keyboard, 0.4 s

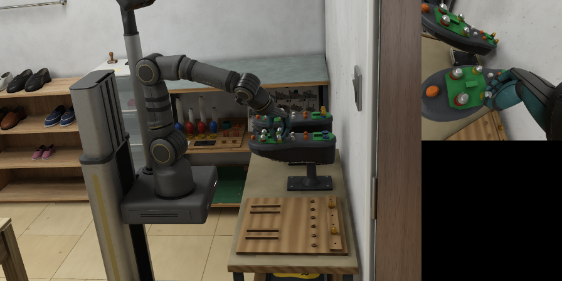R 150 600 1445, -1 100 0, 90 1 43, 12, tips 12 27 104, 20 52 105, 6 50 105. Base. Camera 790, -4 38 92, 99 11 0

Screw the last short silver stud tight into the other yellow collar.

> r1 e48 x12
